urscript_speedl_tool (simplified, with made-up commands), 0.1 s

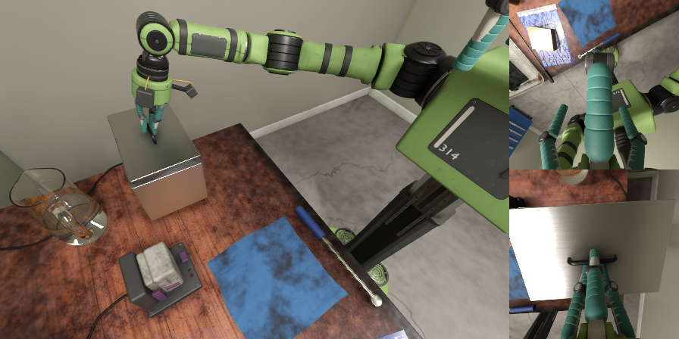R -246 429 460, -27 95 -15, -85 -16 50, 13. L 240 96 195, 0 100 0, -53 0 85, 102. Camera 1552, 5 79 62, 100 -6 0

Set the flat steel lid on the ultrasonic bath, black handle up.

right: speedl(in_tool([-0.007, -0.002, 0.017, 0.00, 0.00, 0.00]), a=5)
right: rq_move(255)
left: speedl(in_tool([0.000, 0.000, 0.000, 0.00, 0.00, 0.00]), a=5)
left: rq_move(0)
